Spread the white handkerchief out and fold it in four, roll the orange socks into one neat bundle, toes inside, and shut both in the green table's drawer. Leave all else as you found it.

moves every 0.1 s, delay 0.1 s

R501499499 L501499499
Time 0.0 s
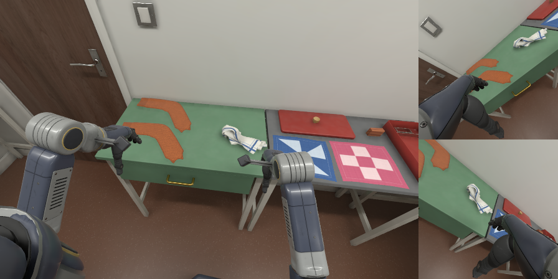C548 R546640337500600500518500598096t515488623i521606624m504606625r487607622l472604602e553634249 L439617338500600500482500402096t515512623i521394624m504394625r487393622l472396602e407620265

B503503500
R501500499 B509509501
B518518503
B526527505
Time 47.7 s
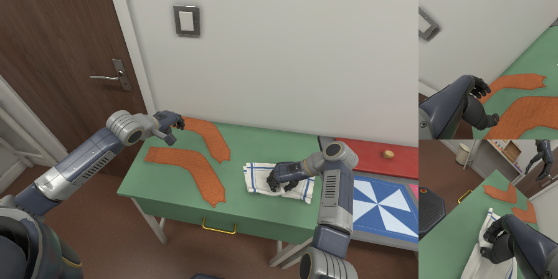C548 R563661334500600500402500518017t514529625i521561625m504560625r487554622l472557609e564628265 L469627369511597523458526413052t515487624i521420625m504420625r488419622l472417609e397603282

Rt501507500i500495500m500495500r500495500l500494500
Rt500507500i500495500m500495500r500495500l501495500
Rt500507499i500495500m500495500
R501501498t500508499i500495500m500495500
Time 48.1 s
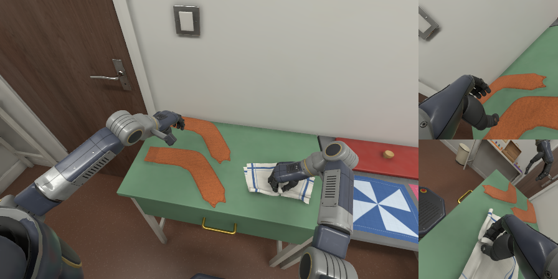C548 R563661334500600500402500518006t515534625i521556625m504554625r487548622l472550610e564628265 L469627369511597523458526413052t515487624i521420625m504420625r488419622l472417609e397603283

R501500498t501508499i500495500m500495500
R501495499i500494499m500495500
R500489499t501502499i500493498m500495499
R500485499t501511497i499493498
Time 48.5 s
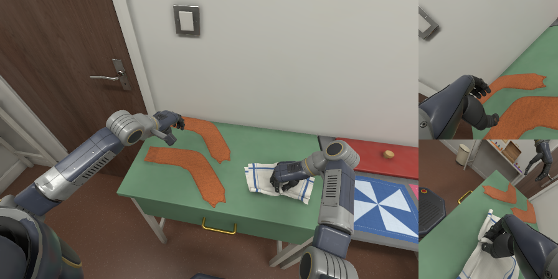C548 R563659334500600500402500518000t514537625i521552626m504551627r487547622l473549610e564628265 L469627369511597523458526413052t515487624i521420625m504420625r488419622l472417609e397603282

R500483498t502520493i499490496m501494496
R500486499t503528490i498487495m501493496
R500491499
hold
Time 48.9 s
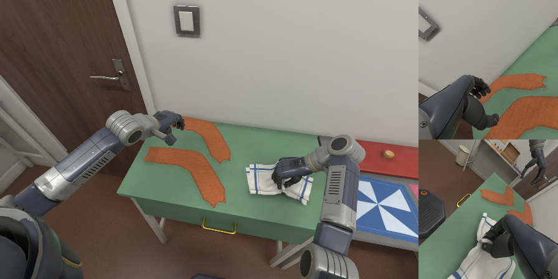C548 R563653334500600500402500518000t514538625i521552626m504551626r487547622l473549610e564627266 L469627369511597523458526413052t515487624i521420625m504420625r488419622l472417609e396603282

Ri500485494m501491496
R500499499
hold
Rt503526489
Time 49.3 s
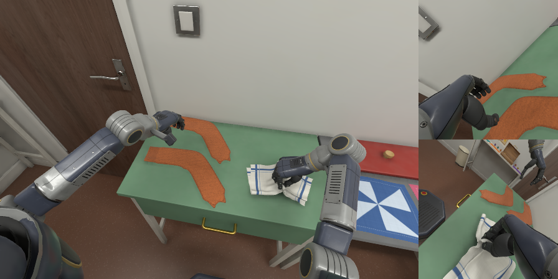C548 R563653333500600500402500518000t515540625i524551626m504550627r487547622l473549610e564627267 L469627369511597523458526413052t515487624i521420625m504420625r488419622l472417609e396603282

Rm501491495
hold
R499494501
R498487502500500501500
R495476504500500502500
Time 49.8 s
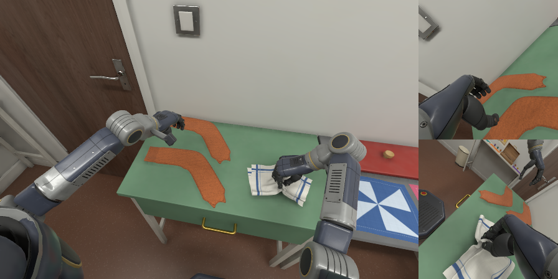C548 R563651334500600500402500518000t515540625i524551626m503550626r487547622l473549610e564627267 L469627369511597523458526413052t515487624i521420625m504420625r488419622l472417609e396603282

R493466506501500502500
R491460508501500502500e510488516
R490459509500501502500e520486514
R490461510500504502500e521487512
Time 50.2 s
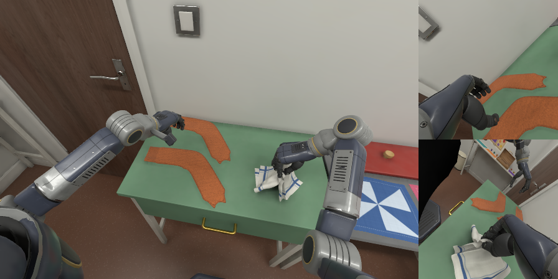C548 R559636337497600501402497518000t515540625i524551626m503550626r487547622l473549610e566623273 L469627369511597523458526413052t515487624i521420625m504420625r488419622l472417609e397603282

R488465511501507503500e516488510
R486470512501512503500e512491507
R484474514501516502500e509493505
R483478515501519502500e502496505
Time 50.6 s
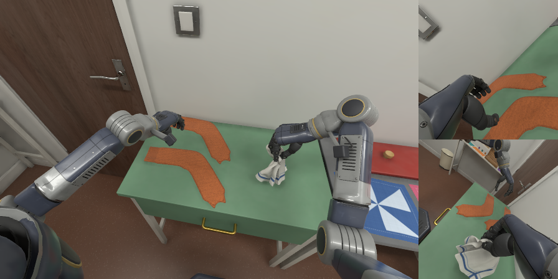C548 R553622343494600502406494532000t515540625i524551626m503550626r487547622l473549610e573618277 L469627369511597523458526413052t515487624i521420625m504420625r488419622l472417609e396603282

R481481517501520502500e494498505
R478488519502522502500
R476494521502524502500
R475499522502526502500
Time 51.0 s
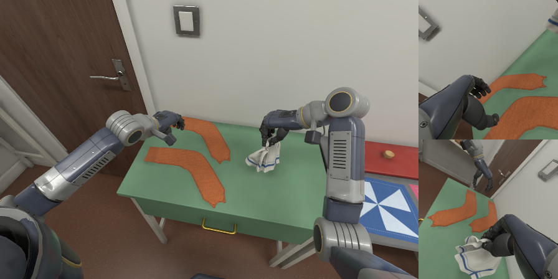C548 R544615352493600506421491560000t515540625i524551626m503550626r487547622l473549610e572617279 L469627369511597523458526413052t515487624i521420625m504420625r488419622l472417609e396603282

R475502521503526502500
R480507514503521502500
R488513504502516501500
R499519492502509501500
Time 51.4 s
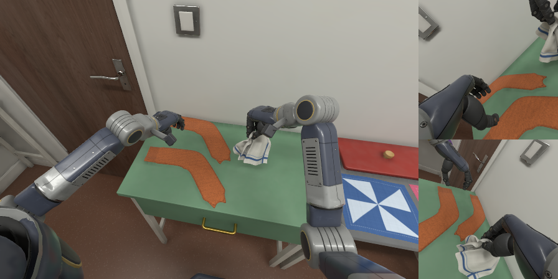C548 R534617360493599511446487583000t515540625i524551626m503550626r487547622l473549610e565620278 L469627369511597523458526413052t515487624i521420625m504420625r488419622l472417609e397603282

R506523483502504501500
R510525478
R512525476502500501500
R512525476
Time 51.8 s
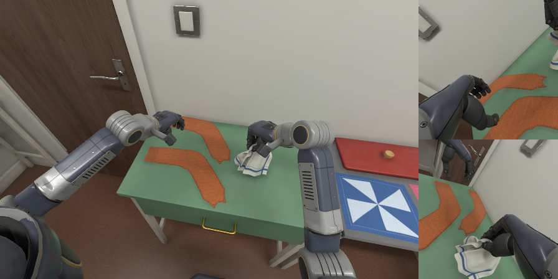C548 R537627353492599514452484586000t515540625i524551626m503550626r487547622l473549610e563627267 L469627369511597523458526413052t515487624i521420625m504420625r488419622l472417609e397603282

R512525476501500501500
R512522474502500501500
R513520471
R515517468501499501500
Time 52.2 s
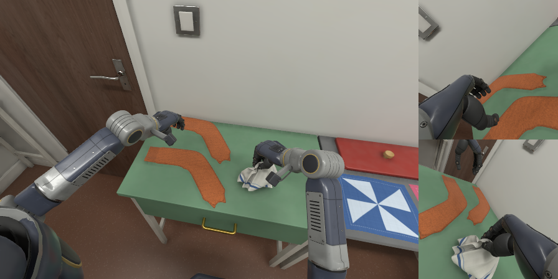C548 R542638342491598517452481586000t515540625i524551626m503550626r487547622l473549610e561634250 L469627369511597523458526413052t515487624i521420625m504420625r488419622l472417609e397603282

R516514466502499501500
R517512465502500501500
R516512465502500501500
R516513466502500501500
